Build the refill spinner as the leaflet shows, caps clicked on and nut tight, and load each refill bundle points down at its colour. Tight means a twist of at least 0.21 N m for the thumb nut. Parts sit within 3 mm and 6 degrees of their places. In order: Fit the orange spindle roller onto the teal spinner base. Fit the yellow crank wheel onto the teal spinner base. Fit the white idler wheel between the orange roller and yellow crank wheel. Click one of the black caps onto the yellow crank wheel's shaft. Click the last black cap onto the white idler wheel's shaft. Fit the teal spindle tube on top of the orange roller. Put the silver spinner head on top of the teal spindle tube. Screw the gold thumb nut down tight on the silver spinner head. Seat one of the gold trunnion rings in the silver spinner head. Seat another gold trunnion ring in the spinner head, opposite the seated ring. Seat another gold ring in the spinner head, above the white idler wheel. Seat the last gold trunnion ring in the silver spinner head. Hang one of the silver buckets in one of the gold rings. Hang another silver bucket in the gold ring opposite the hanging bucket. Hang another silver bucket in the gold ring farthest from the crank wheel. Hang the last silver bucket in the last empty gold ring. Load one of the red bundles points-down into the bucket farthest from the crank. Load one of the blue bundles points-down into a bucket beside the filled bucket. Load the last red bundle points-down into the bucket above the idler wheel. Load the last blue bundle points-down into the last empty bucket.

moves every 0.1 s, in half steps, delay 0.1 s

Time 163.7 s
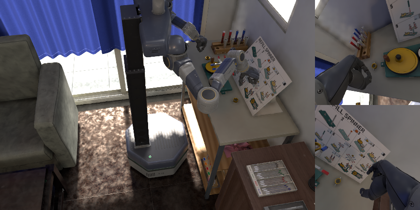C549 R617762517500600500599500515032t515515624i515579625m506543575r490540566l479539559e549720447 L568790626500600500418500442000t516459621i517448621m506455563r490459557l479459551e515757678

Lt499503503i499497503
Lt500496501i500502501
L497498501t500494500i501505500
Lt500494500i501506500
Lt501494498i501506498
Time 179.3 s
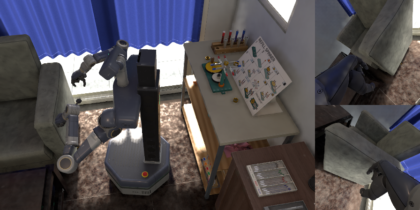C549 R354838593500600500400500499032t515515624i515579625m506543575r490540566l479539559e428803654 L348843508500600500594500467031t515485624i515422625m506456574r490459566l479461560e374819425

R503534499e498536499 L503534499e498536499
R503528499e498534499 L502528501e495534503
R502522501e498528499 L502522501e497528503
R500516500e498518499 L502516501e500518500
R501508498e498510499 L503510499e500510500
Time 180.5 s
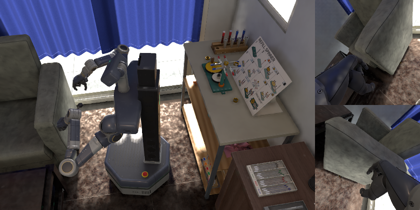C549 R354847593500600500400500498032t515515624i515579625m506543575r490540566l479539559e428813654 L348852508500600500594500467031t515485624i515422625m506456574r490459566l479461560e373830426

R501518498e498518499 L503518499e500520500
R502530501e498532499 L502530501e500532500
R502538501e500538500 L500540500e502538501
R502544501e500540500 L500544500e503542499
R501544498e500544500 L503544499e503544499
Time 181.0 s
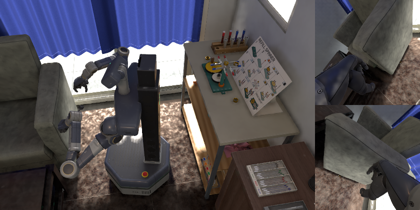C549 R354852593500600500400500499032t515515624i515579625m506543575r490540566l479539559e428819654 L348857508500600500594500467031t515485624i515422625m506456574r490459566l479461560e374836426

R501540498e498540499 L503540499e500540500
R503538499e498540499 L501538498e500540500
R502540501e500544500 L500540500e500544500
R500538500e498540499 L500538500e500540500
R501536498e498536499 L502536501e500536500
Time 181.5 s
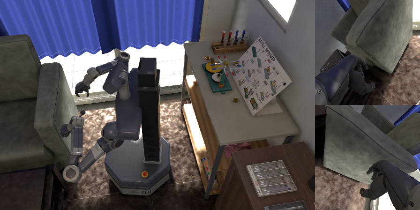C549 R354864593500600500400500498032t515515624i515579625m506543575r490540566l479539559e428831654 L348869508500600500594500467031t515485624i515422625m506456574r490459566l479461560e374848425

R503534499e498534499 L503534499e500534500
R503536499e500538500 L503536499e500538500
R500538500e498540499 L501538498e500540500
R500538500e498540499 L500538500e500540500
R503534499e498536499 L500536500e500538500
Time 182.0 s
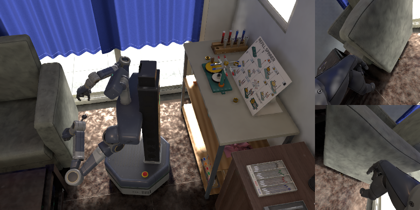C549 R354876593500600500400500499032t515515624i515579625m506543575r490540566l479539559e428841654 L348881508500600500594500467031t515485624i515422625m506456574r490459566l479461560e374858425

R503534499e498536499 L502534501e500536500
R500532500e498534499 L503532499e500534500
R500532500e498534499 L501532498e500534500
R503534499e500536500 L500534500e500536500
R503530499e500532500 L500530500e500532500
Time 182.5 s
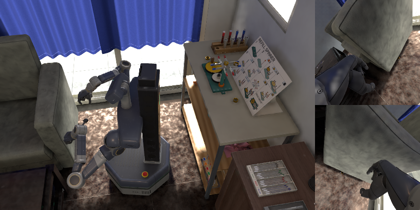C549 R354886593500600500400500498032t515515624i515579625m506543575r490540566l479539559e428851654 L348891508500600500594500467031t515485624i515422625m506456574r490459566l479461560e374868425

R500520500e498524499 L502522501e497526501
R500508500e498514499 Le496514501
hold
hold
hold
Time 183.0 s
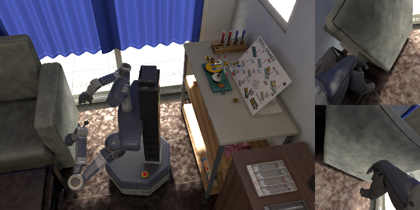C549 R354891593500600500400500498032t515515624i515579625m506543575r490540566l479539559e428857654 L348896508500600500594500467031t515485624i515422625m506456574r490459566l479461560e373873426

hold
Ri500501500
Rt512505501i500510500m500500504r500500501
Rt538525495i502528496m499508528r500499513l499501503
Rt552547480i506545486m497548550r496522546l497505526
Rt540564463i509550475m498593533r492573549l489537544
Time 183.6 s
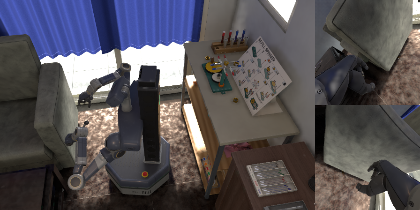C549 R354891593500600500400500498029t542528623i516598624m505546594r490539575l478539562e428857654 L348896508500600500594500467031t515485624i515422625m506456574r490459566l479461560e373873426

Rt504567455i508532481m499594501r492603514l485574528
Rt488546467i505514489m501558480r496576489l484577498
Rt486520486i503504495m501520486r500531483l487547481
Rt493503501i502499501m500498502r501503497
Rt495493510i502490509m500453519r501483510l499497503
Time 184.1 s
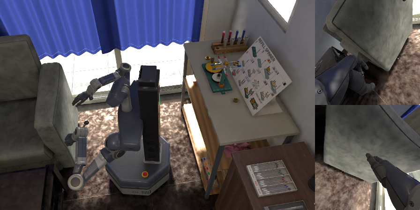C549 R354891593500600500400500498027t560602575i526640601m504648608r482638604l461621587e428857654 L348896508500600500594500467031t515485624i515422625m506456574r490459566l479461560e374873426

Rt489486516i502482515m501405499r505429513l505459519
Rt481481515i502479514m501405458r507403476l515422500
Rt479485510i502485509m500445442r506425444l516426465
Rt485490503i501490505m500485461r503471445l505458452
Rt494498498i500492504
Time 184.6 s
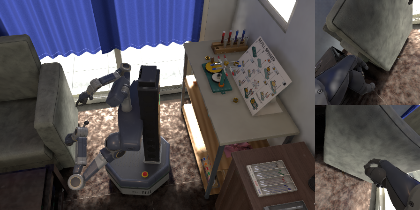C549 R354891593500600500400500499000t537582594i529616618m505540575r490537574l473538575e428857654 L348896508500600500594500467031t515485624i515422625m506456574r490459566l479461560e374873426

Rt498497501m500500493r500501492l504501489
R500502500m500501495l501501496
R500516500t500497502l501501498
R496534499499498502500
R494558498500496506500
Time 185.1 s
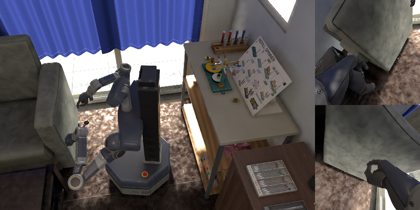C549 R353894593500600500400500498000t533578595i529610622m505540564r490538558l478537555e428858654 L348896508500600500594500467031t515485624i515422625m506456574r490459566l479461560e373873426

R492578499500494506500e519552500
R490592499499494508500e523562495
R488602498501494511500e530574493
R488608498500492513500e535580484
R488608498498490512500e538578479 L501500498
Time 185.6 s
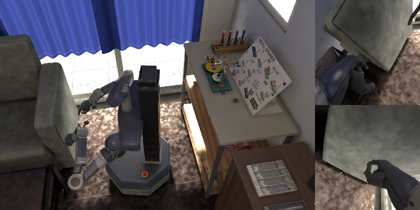C549 R350918592493600500401493492000t533578595i529609622m505540564r490538558l478537554e433873653 L348896508500600500594500467031t515485624i515422625m506456574r490459566l479461560e373873426

R488608498498490512500e540574475
R487608500500490513500e539570470
R488608498498490514500e536562467
R490608499498490514500
R489608501498492512500
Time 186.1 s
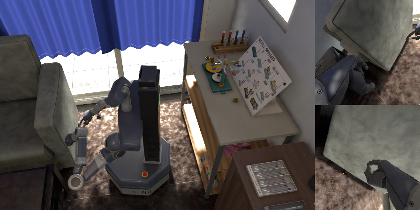C549 R346949592481598497403481483000t533578595i529609622m505540564r490538558l478537554e443893646 L348896508500600500594500467031t515485624i515422625m506456574r490459566l479461560e374874426

R487608500498492512500
R487608500498490512500
R487608500496490511500
R484608499496492511500
R479606500496492511500
